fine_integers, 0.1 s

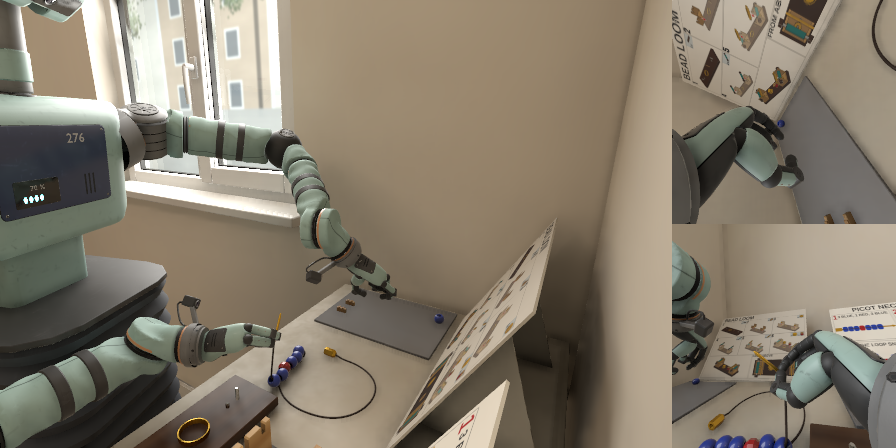R 434 34 895, 68 62 -39, 72 -45 53, 0, tips 15 32 90, 16 42 92, 5 37 53. L 559 251 880, -2 47 -88, -100 3 4, 16, tips 14 -19 90, 14 -59 91, 6 -36 62. Base. Camera 658 -462 1242, -24 93 -27, 97 24 0
43369,3449,89454,-19968,-16026,-16866,0,1472,3177,9015,1623,4231,9164,514,3736,5336,55872,25092,88012,-19146,19997,5273,1572,1412,-1947,9050,1399,-5934,9117,568,-3625,6213,0,0,0

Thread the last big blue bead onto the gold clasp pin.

43587,3169,89414,-20025,-15876,-16947,0,1575,4144,8551,1824,3298,8487,512,3691,5361,58579,29309,86814,-18876,20362,4863,1599,1388,-1880,9069,1383,-5952,9162,568,-3626,6223,3,8,3
